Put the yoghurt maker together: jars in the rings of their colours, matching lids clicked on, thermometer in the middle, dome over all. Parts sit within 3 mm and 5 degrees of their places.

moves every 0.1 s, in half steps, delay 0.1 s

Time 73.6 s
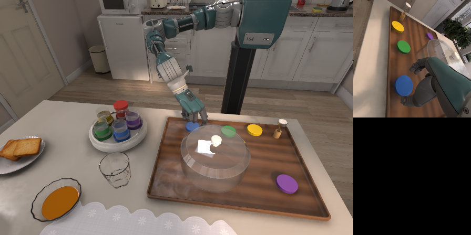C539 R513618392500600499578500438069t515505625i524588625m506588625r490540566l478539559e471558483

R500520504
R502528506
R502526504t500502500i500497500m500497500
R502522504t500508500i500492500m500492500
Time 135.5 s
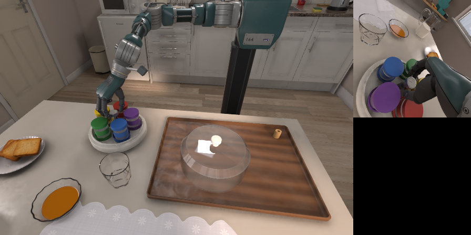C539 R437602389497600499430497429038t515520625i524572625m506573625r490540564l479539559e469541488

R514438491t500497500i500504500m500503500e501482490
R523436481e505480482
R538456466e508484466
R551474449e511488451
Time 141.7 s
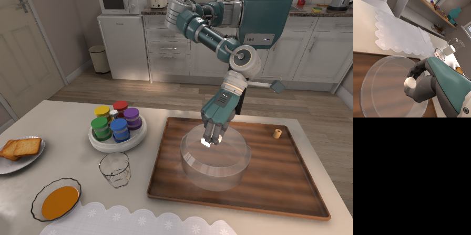C539 R527595348500600500430500429023t516528624i524565625m506567625r490541557l479540552e501532436

R457428522t500520494i499493498m500489496r500501499l500501499e470470534
R436436532i499492498m500488496r500501499l500501499e458474544
R416450541t501520494m500487495r500502499e449484555
R404460545e443494563
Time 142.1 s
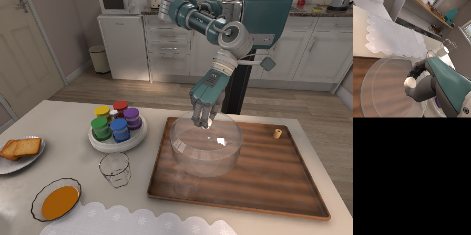C539 R519584352500600500430500429023t515529624i524565625m506568626r490542556l478541551e495526442

R400466548e446498567
R400466546e451500565
R400466548e456502567
R400466548e459508564
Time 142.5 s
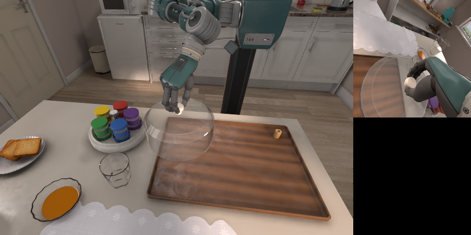C539 R497576362500600499430500429022t515529624i524565625m506568625r490543556l478542551e484525456

R400468548e465508560
R400474548e469508560
R398480548502500502500
R398484548
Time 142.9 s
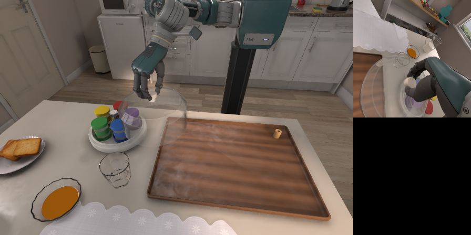C539 R476571371500600499430500428022t515529624i524565625m506568625r490543556l478542551e477526469

R398488548
R398492548
R397496550
R404500547
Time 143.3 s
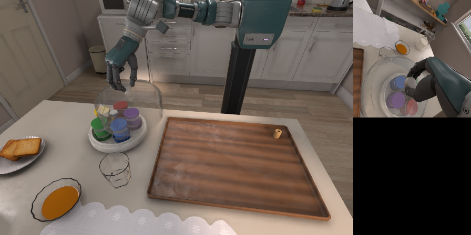C539 R458569379500600500430500428022t515529624i524565625m506568626r490543556l478542551e472530480

R416502541e492512529
R438506531e495506520
R459506520e499500512
R481502513e498502504
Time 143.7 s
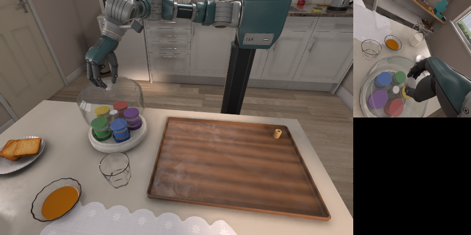C539 R440571387500600500430500428022t515529624i524565625m506568625r490543556l478542551e470533486

R494498506
hold
hold
hold
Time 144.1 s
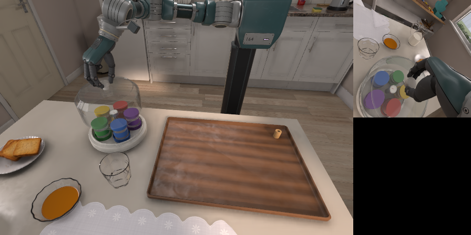C539 R437571388500600500430500428022t515529624i524565625m506568625r490543556l478542551e470533488

hold
hold
hold
R504496502
hold
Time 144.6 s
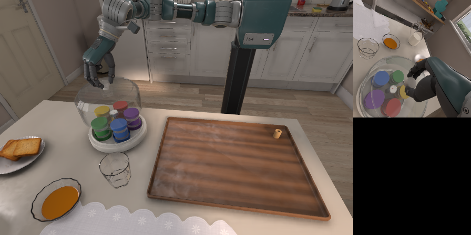C539 R437572388500600500430500429022t515529624i524565625m506568626r490543556l478542551e470533488

R504496502
hold
Ri498491497
R504498502
R506506500
R508518500500500502500
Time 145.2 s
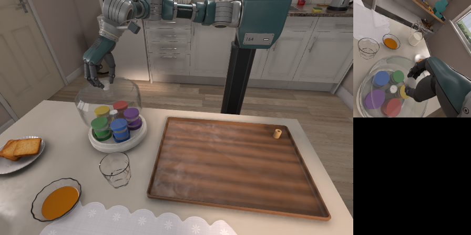C539 R437572388500600500430500429022t515529624i523565625m506568625r490543556l478542551e470533487

R508538500
R508552500500500502500
R504562502
R504560502
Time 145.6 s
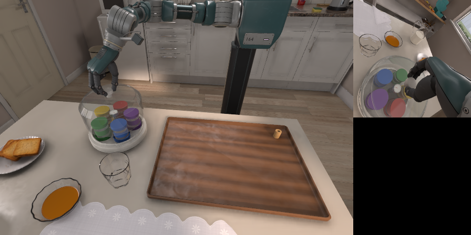C539 R439580388499600500430499429022t515529624i523565625m506568625r490543556l478542551e470535488

R502548502
R504534502
R502520502
R504514504
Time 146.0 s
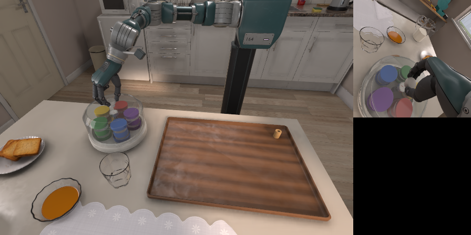C539 R439590388499600500430499429022t515529624i523565625m506567625r490543556l478542551e469537488

R502508502
R502506502
hold
hold
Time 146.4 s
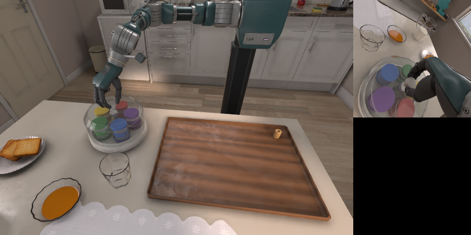C539 R438592388498600500430499429022t515529624i523565625m506567625r490543556l478542551e469538488

hold
R502496504
R502498504
R502500504
R502504502t501515496i499494499m500490497
Rt500505499i500498500m500497499
